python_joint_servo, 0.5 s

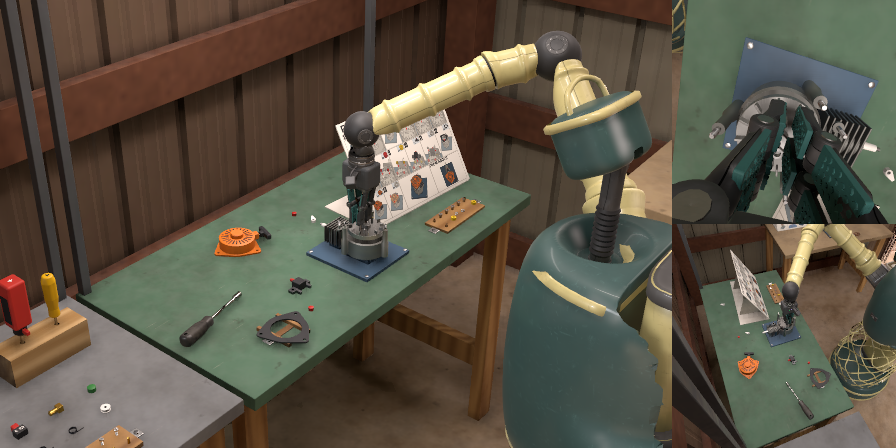R joints 135 30 45 103 -54 -68 -41, 726 -132 139, 0 -1 -100, 100 2 0, 9. Torso joints 517. Base. Camera -517 1448 1279, 56 -66 -50, -77 -64 0
arm.servo_j([2.359, 0.523, 0.785, 1.804, -0.951, -1.181, -0.709])
arm.gripper.move(0.009)
torso.move(0.517)
base.move(0.000, 0.000, 0.000)

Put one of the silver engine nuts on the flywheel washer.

arm.servo_j([2.354, 0.526, 0.779, 1.804, -0.956, -1.176, -0.713])
arm.gripper.move(0.000)
